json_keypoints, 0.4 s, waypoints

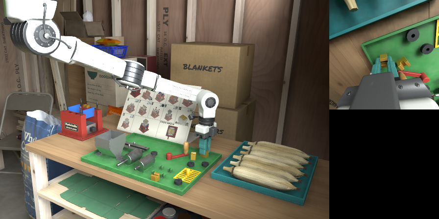R 853 -341 33, 0 0 -100, -99 16 0, 20. Base. Camera -237 -798 544, 82 50 -27, 52 -85 2
{"arm": {"points": [852.7, -340.8, 153.0, 872.3, -343.8, 33.0, 833.0, -337.5, 33.1]}, "base": [0.0, 0.0, 0.000]}

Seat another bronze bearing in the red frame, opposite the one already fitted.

{"arm": {"points": [852.8, -340.8, 162.6, 862.7, -342.2, 42.6, 842.9, -339.1, 42.6]}}
